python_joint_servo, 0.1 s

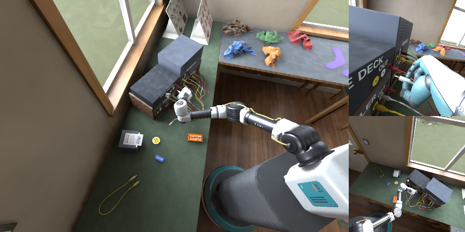R joints 3 55 66 -5 -99 138, 231 -785 147, -7 -59 -80, -82 -43 38, 2, tips 18 34 107, 19 56 108, 7 45 63, -10 43 56, -22 42 51. Torso joints 345. Base. Camera 577 -194 1054, -22 -43 -88, -91 40 3
arm.servo_j([0.058, 0.967, 1.145, -0.091, -1.733, 2.415])
arm.gripper.move(0.002)
arm.move_thumb(0.018, 0.034, 0.107)
arm.move_index(0.019, 0.056, 0.108)
arm.move_middle(0.007, 0.045, 0.063)
arm.move_ring(-0.010, 0.043, 0.056)
arm.move_little(-0.022, 0.042, 0.051)
torso.move(0.345)
base.move(0.000, 0.000, 0.000)

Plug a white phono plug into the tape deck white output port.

arm.servo_j([0.085, 0.975, 1.124, -0.042, -1.725, 2.397])
arm.gripper.move(0.000)
arm.move_thumb(0.019, 0.038, 0.105)
arm.move_index(0.020, 0.052, 0.105)
arm.move_middle(0.007, 0.044, 0.063)
arm.move_little(-0.021, 0.042, 0.051)
